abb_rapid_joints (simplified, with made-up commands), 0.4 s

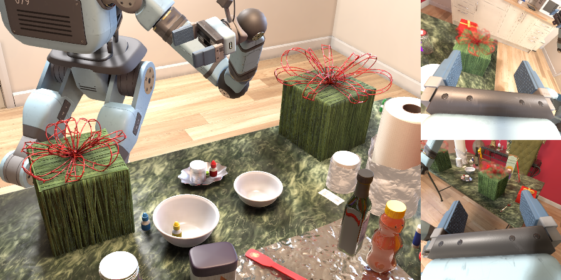R joints 46 39 -32 120 104 -47 135, 522 -110 1143, 15 99 -7, 95 -13 29, 94. L joints -6 49 55 111 -66 80 -28, 412 608 1138, 73 -67 -17, -65 -75 15, 94. Torso joints 227. Camera 1407 1010 1572, -80 -28 -54, -33 94 1
T_ROB_R: MoveAbsJ [45.7,39.0,-31.9,119.9,104.4,-46.7,135.3], v10, fine, tool0;
T_ROB_R: g_MoveTo 94.0;
T_ROB_L: MoveAbsJ [-5.9,48.6,54.5,110.9,-65.7,80.3,-28.3], v10, fine, tool0;
T_ROB_L: g_MoveTo 94.0;
Set_torso [226.7];

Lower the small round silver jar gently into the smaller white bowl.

T_ROB_L: MoveAbsJ [-7.6,48.2,54.8,111.5,-67.8,80.3,-27.9], v40, fine, tool0;
